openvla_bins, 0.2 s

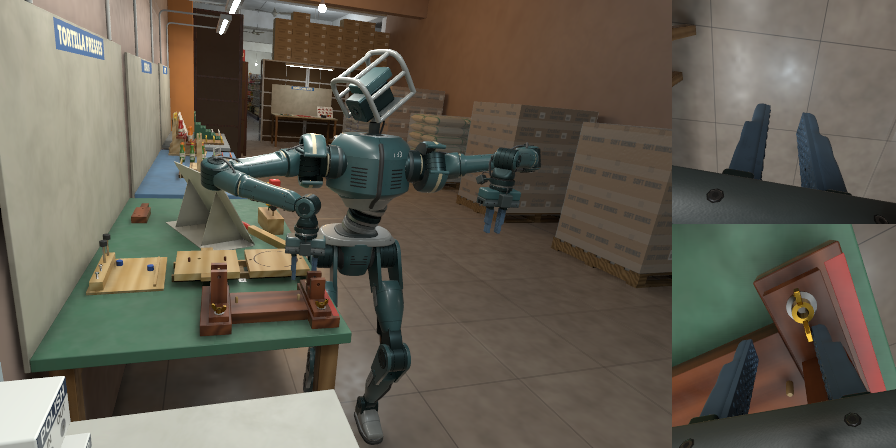R -95 150 1253, -8 96 28, 100 7 7, 44. L 466 14 1288, -9 95 29, 98 3 20, 23. Base. Camera 1387, 8 -95 -29

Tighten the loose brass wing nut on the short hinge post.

119 127 126 128 129 129 102 128 128 128 128 128 128 53 128 128 128
